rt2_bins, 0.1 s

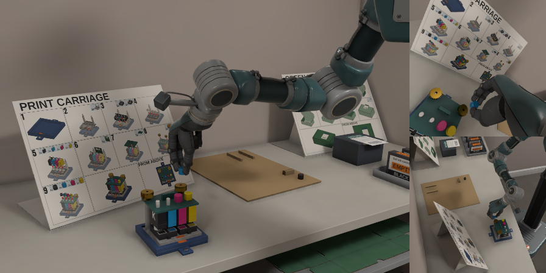R 479 -80 137, 1 -1 -100, 82 -57 1, 9, tips 15 34 124, 24 59 125, 7 58 125, -10 42 56, -22 42 51. Base. Camera 53 692 445, 42 -87 -26, -90 -44 1

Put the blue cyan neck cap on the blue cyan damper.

0 126 143 128 129 128 128 255 128 128 128 128 128 128 128 128 128 128 128 128 128 128 128 128 128 128
